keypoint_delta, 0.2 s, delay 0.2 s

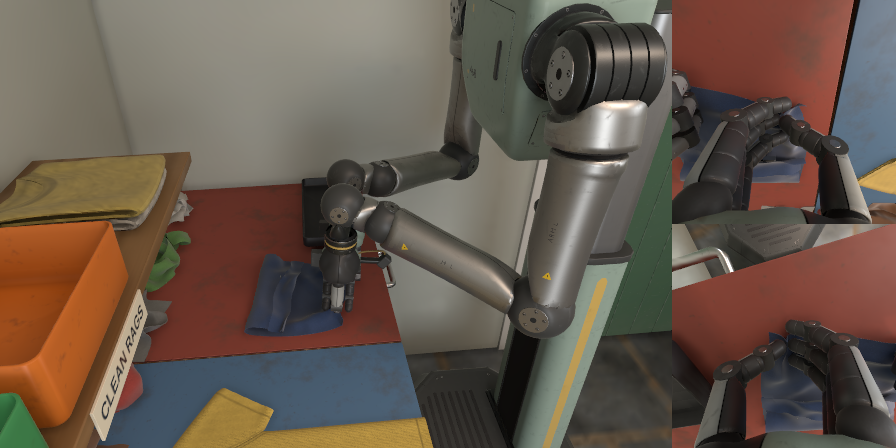R 8 696 879, 0 100 -3, -8 -3 -100, 1, tips 0 -7 139, 23 11 144, 0 12 144, -23 11 144. L -15 673 741, -7 100 0, -6 -1 -100, 0, tips 0 3 141, 23 -1 143, 0 -12 147, -23 -1 143. Base. Camera 1511, -1 54 84, 100 3 0

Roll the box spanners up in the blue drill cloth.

R500502500500499509499499489t500492505i500503502m500501502r500503502 L500500500t500493496i500500500m500512495r500500500 B500500500
